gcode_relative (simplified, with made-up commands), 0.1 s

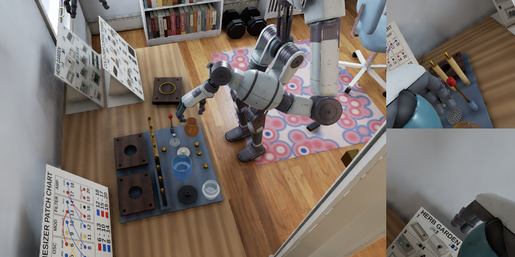R 816 -220 463, 0 0 -100, 100 0 0, 119, tips 21 -14 152, 30 130 154, 6 130 155. L 547 231 133, 3 1 -100, -100 0 -3, 64, tips 22 -16 153, 34 -100 154, 10 -100 154. Base. Camera 881 1011 1162, -24 -55 -80, -91 41 -1

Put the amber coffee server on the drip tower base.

T2 G91 G1 X-0.3 Y0.1 Z-0.2
T2 M100 (middle) -1.1 0.2 0.0
